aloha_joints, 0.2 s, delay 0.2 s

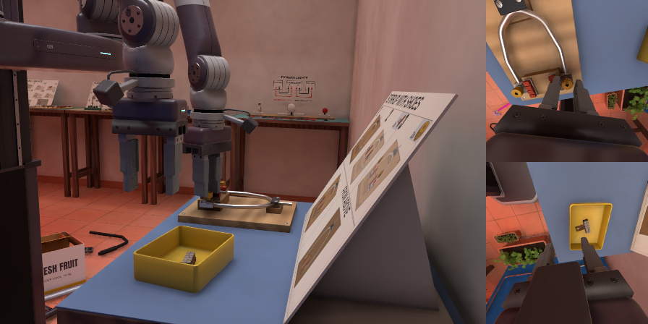R joints 7 39 42 78 0 21 -104, 452 -238 123, 0 0 -100, 99 12 0, 54. L joints -28 60 28 69 0 23 -167, 445 -15 65, 0 0 -100, -27 -96 0, 28. Torso joints 901. Base. Camera 764 -759 267, -31 93 -18, 95 32 3
[-0.488, 1.048, 0.485, 1.210, -0.007, 0.401, -2.921, 0.30, 0.123, 0.683, 0.734, 1.355, 0.006, 0.364, -1.821, 0.57, 0.901, 0.000, 0.000, 0.000]

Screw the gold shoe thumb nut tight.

[-0.488, 1.046, 0.485, 1.212, -0.006, 0.403, -2.887, 0.30, 0.124, 0.682, 0.735, 1.357, 0.006, 0.362, -1.821, 0.57, 0.901, 0.000, 0.000, 0.000]
